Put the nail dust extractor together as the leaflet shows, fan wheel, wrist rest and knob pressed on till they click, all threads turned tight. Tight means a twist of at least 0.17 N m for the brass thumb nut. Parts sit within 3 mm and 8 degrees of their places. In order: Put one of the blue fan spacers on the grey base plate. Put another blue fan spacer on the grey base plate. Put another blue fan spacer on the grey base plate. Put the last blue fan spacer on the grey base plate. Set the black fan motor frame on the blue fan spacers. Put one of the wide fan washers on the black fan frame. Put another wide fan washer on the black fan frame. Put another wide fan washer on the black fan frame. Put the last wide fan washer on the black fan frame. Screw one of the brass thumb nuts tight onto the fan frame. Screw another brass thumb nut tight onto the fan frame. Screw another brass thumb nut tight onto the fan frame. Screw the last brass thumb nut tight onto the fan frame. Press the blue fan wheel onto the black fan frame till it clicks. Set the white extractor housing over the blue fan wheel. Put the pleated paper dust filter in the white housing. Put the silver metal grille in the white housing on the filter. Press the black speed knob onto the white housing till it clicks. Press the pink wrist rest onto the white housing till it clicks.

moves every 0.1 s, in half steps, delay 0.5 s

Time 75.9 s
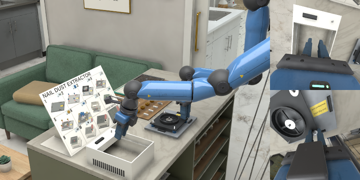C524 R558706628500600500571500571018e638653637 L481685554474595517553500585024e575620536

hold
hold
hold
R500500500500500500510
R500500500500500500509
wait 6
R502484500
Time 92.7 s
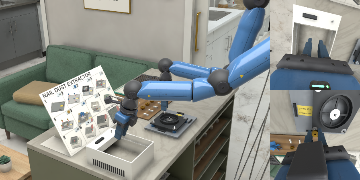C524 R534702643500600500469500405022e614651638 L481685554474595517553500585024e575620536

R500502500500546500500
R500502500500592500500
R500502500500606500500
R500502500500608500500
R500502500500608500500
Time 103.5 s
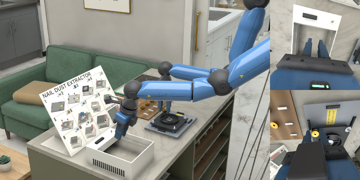C524 R534704643500600500597500476032e613651638 L481685554474595517553500585024e575620536

R500500500500394500500
R500500500500394500500
R500500500500392500500
R500500500502392500500
R500498500502392500500
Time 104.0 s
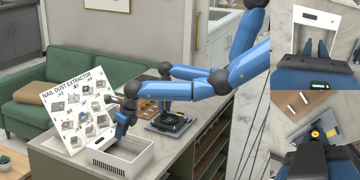C524 R534704643500600500569500572032e613651638 L481685554474595517553500585024e575620536

R502498500500392500500
R502500500500392500500
R500500500500392500500
R500500500500392500500
R500500500500392500500
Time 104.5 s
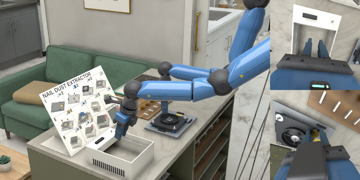C524 R534704643500600500473500596032e613651638 L481685554474595517553500585024e575620536

R500500500500392500500
R500498500500394500500
R502498500500394500500
R502500500500392500500
R500500500500392500480
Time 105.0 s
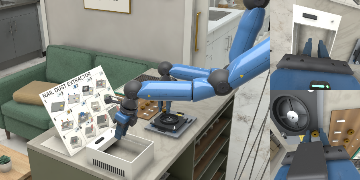C524 R534705643500600500403500525032e614651638 L481685554474595517553500585024e575620536

R500498500500392500500
R500498500500408500500
R500500500500486500500
R500500500500566500500
R500500500500600500500
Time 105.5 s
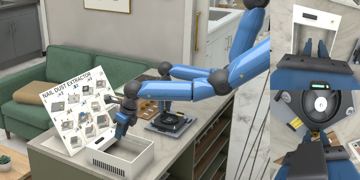C524 R534704643500600500429500429032e613651638 L481685554474595517553500585024e575620536

R500500500500608500500
R500500500500608500500
R500500500500608500500
R500500498500608500500
R500500498500608500500
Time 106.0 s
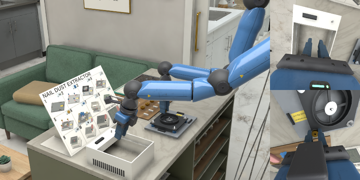C524 R534704644500600500425500434022e613651638 L481685554474595517553500585024e575620536

R500500498500608500500
R500500500500608500500
R500500500500606500500
R500500500500608500500
R500500500500608500500
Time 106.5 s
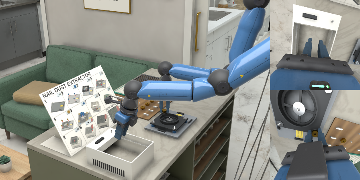C524 R534704644500600500405500533022e613651638 L481685554474595517553500585024e575620536

R500500500500608500500
R500500500500608500500
R498500500500608500500
R498500500500608500500
R500500500500608500500
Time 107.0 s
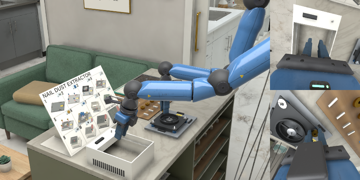C524 R534704644500600500480500598022e614651638 L481685554474595517553500585024e575620536

R500500500500608500500
R500500500500608500500
R500500500500606500500
R500500500500608500500
R500500500500608500500
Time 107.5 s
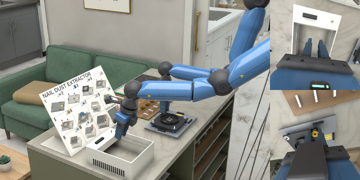C524 R534704644500600500575500566022e614651638 L481685554474595517553500585024e575620536

R500500500500608500500
R500500500500608500500
R500500500500608500510
R500500500500608500500
R500500500500600500500
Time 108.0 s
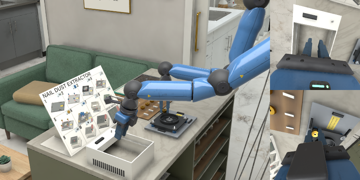C524 R534705643500600500595500469022e613651638 L481685554474595517553500585024e575620536

R500500500500562500500
hold
R502500500500502500500
hold
R500498500
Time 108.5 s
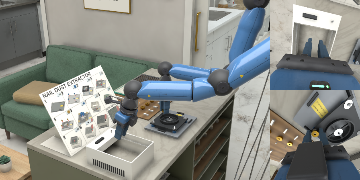C524 R534705644500600500523500403032e613651638 L481685554474595517553500585024e575620536

hold
hold
hold
R500500500500454500500
R502500500500408500500
R502500500500394500500
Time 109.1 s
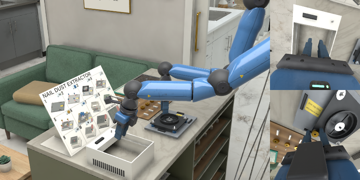C524 R534705644500600500515500401032e613651638 L481685554474595517553500585024e575620536

R500500500500392500500
R500500500500392500500
R500498500500392500500
R500498500500392500500
R502500500500392500500
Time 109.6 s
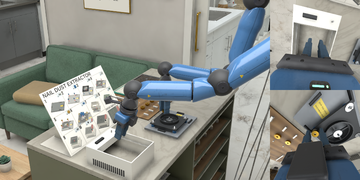C524 R534705644500600500565500424032e613651638 L481685554474595517553500585024e575620536

R502500500500392498500
R500500500500394498500
R500500500498394500500
R500498500498392500500
R500498500500392500500
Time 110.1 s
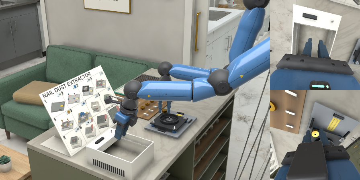C524 R534705643500600500598500518032e614651638 L481685554474595517553500585024e575620536

R500500500500392500500
R500500500500392500500
R500498500500392500500
R500498500500392500500
R500500500500392500500
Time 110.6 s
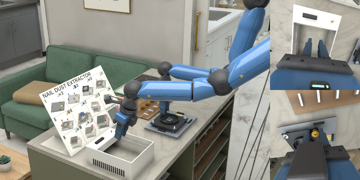C524 R534705643500600500535500594032e613651638 L481685554474595517553500585024e575620536

R500500500500394500500
R502500500500392502500
R502500500500392502500
R502500500500392500500
R500498500500392500500
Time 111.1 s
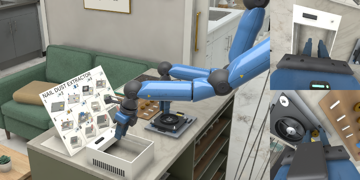C524 R534705644500600500436500577032e613651638 L481685554474595517553500585024e575620536

R500498500500392500500
R500500500500392500500
R500500500500392500480
R500500500500394500500
R500500500500408500500
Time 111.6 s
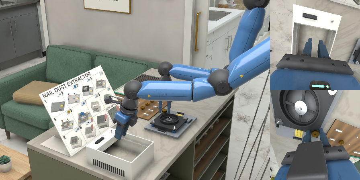C524 R534705643500600500401500484032e614651638 L481685554474595517553500585024e575620536

R502498500500484500500
R500498500500566502500
R500498500500602500500
R500498500500608500500
R500498500500608500500
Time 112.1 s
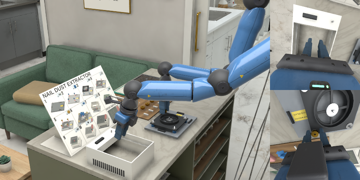C524 R534705644500600500460500409024e613651638 L481685554474595517553500585024e575620536

R500498500500608500500
R500498500500608500500
R500498500500608500500
R500498500500608500500
R500498500500608500500
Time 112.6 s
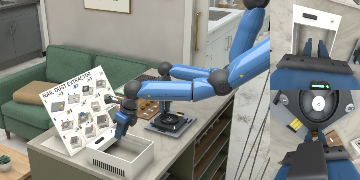C524 R534705644500600500404500471023e613651638 L481685554474595517553500585024e575620536

R500498500500608500500
R500498500500608500500
R500498500500608500500
R500498500500606500500
R500498500500608500500
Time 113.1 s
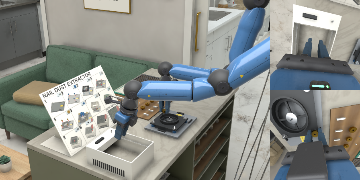C524 R534705644500600500427500568023e614651638 L481685554474595517553500585024e575620536

R500498500500608500500
R500498500500608500500
R500498500500608500500
R500498500500608500500
R500498500500608500500
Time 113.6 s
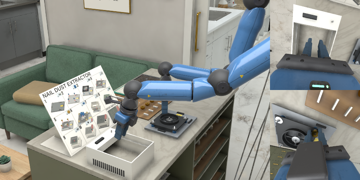C524 R534705644500600500522500598023e614651638 L481685554474595517553500585024e575620536

R500498500500606500500
R500498500500608498500
R500498500500608498500
R500498500500608500500
R500498500500608500500
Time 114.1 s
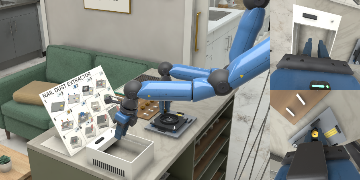C524 R534705644500600500595500530023e614651638 L481685554474595517553500585024e575620536

R500498500500608500510
R500498500500608500509
R500498500500600500500
R500500500500562500500
hold
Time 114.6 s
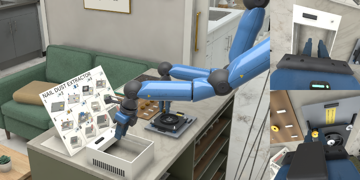C524 R534705644500600500574500433023e613651638 L481685554474595517553500585024e575620536

R502500500
hold
hold
hold
hold
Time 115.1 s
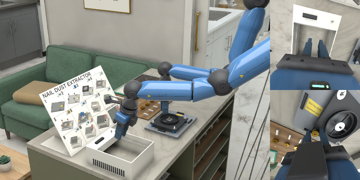C524 R534705644500600500514500401032e613651638 L481685554474595517553500585024e575620536

R500500500500456500500
R500500500500414500500
R500498500500400500500
R500498500500398500500
R500500500500398500500
R502500500500398500500
R500498500500398500500
R500498500500400500500
